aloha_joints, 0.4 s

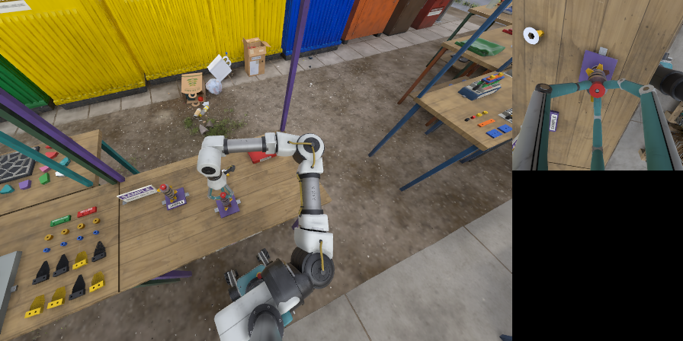R joints 118 34 -101 100 -71 89 85, 487 -61 166, 0 0 -100, -93 36 0, 24, tips 0 -19 199, 15 10 199, -16 9 199. Torso joints 283. Camera 118 -40 953, 45 -25 -86, -49 -87 0
[2.057, 0.599, -1.757, 1.750, -1.246, 1.556, 1.485, 0.14, 0.000, -0.019, 0.199, 0.015, 0.010, 0.199, -0.016, 0.009, 0.199, 0.283]

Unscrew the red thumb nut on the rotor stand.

[1.991, 0.600, -1.661, 1.745, -1.293, 1.621, 0.409, 0.05, 0.000, -0.007, 0.195, 0.001, 0.000, 0.194, -0.002, 0.001, 0.193, 0.282]
